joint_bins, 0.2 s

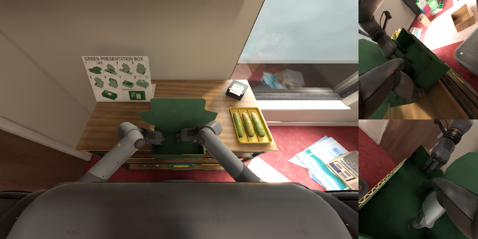R joints -6 24 -37 117 36 -63 -51, 389 -43 819, 18 1 -98, 10 99 3, 73, tips 15 1 123, 28 91 124, 6 91 124, -13 40 65. L joints -12 37 -31 126 41 -64 -60, 375 131 836, 28 9 -95, 0 99 10, 7, tips 15 -29 124, 24 -53 122, 6 -52 121, -14 -43 55. Torso joints 750. Base. Head 0 58. Camera 115 -2 1491, 53 0 -85, 0 -100 0

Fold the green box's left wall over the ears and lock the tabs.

128 128 128 128 128 128 128 190 128 128 128 128 128 128 128 128 128 128 128 128 125 130 134 127 142 134 120 1 128 128 128 128 128 128 128 128 128 128 128 128 128 128 128 128 128 128
